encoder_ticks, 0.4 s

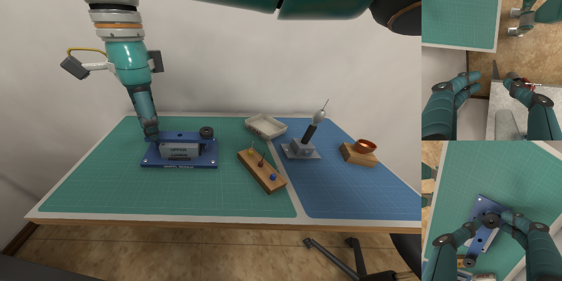R joints 82 5 -58 68 65 -98 47, 433 123 73, -2 1 -100, 89 46 -2, 33, tips 0 -26 145, 12 24 147, -12 24 146. L joints 105 102 -109 137 -89 67 -126, 296 338 131, 0 0 -100, -100 -2 0, 38, tips 0 28 145, 12 -27 147, -12 -27 147. Torso joints 477. Base. Head 0 40. Camera 193 0 239, 76 0 -64, 0 -100 0
2981,2101,1383,2827,2790,933,2577,33,0,-26,145,12,24,147,-12,24,146,3246,3213,806,3611,1033,2807,613,38,0,28,145,12,-27,147,-12,-27,147,477,0,0,2048,2048,2505

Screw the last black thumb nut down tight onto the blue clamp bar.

2969,2096,1401,2830,2770,923,2714,23,0,-24,146,12,16,147,-12,16,146,3246,3213,806,3610,1033,2807,613,38,0,28,145,12,-27,146,-12,-27,147,477,0,0,2048,2047,2505
